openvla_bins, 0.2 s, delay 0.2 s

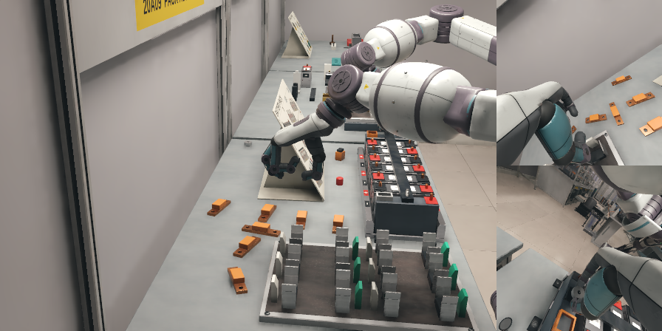R 464 -130 1878, 0 94 33, 99 4 -14, 12, tips 22 35 153, 23 79 154, 9 55 79. L 100 33 1300, -3 94 35, 99 8 -12, 22, tips 25 -28 133, 25 -88 135, 8 -55 93. Base. Camera 660, 0 -94 -35

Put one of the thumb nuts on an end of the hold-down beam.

128 111 122 127 129 128 30 128 128 128 128 128 128 128 128 128 128 128 128 128 128 128 48 128 128 128 128 128 128 128 128 128 128 128 128
